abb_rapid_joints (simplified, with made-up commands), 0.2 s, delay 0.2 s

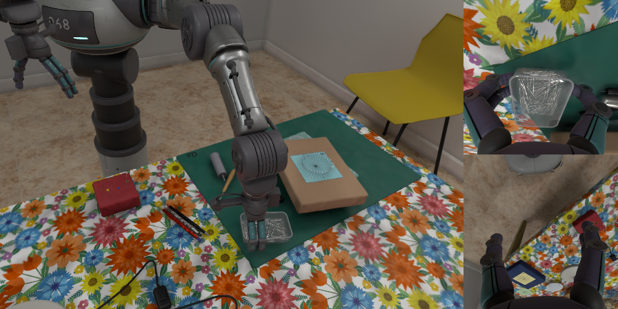R joints 143 -5 51 98 -30 -58 -26, 274 30 173, 0 0 -100, 0 100 0, 83, tips 0 -50 96, 8 49 97, -8 49 97. L joints 104 33 -5 44 -7 -57 -14, 389 429 19, -2 5 -100, -96 -26 0, 48, tips 0 30 87, 8 -29 87, -8 -29 87. Torso joints 231. Camera 732 415 471, -76 -7 -64, -15 99 7
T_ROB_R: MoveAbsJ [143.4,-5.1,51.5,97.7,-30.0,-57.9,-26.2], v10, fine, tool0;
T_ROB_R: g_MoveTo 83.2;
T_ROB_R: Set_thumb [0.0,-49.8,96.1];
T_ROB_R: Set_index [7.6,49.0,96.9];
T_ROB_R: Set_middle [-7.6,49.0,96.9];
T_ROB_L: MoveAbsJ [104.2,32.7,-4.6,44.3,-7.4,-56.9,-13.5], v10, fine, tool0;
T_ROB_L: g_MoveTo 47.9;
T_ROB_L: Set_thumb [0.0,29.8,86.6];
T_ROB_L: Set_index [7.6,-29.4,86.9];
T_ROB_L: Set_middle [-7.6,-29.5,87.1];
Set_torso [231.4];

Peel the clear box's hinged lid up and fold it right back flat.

T_ROB_L: MoveAbsJ [107.6,32.5,-5.8,46.6,-8.1,-57.5,-13.2], v80, fine, tool0;
T_ROB_L: g_MoveTo 33.4;
T_ROB_L: Set_thumb [0.0,8.9,79.0];
T_ROB_L: Set_index [7.6,-10.7,81.2];
T_ROB_L: Set_middle [-7.6,-9.8,81.4];
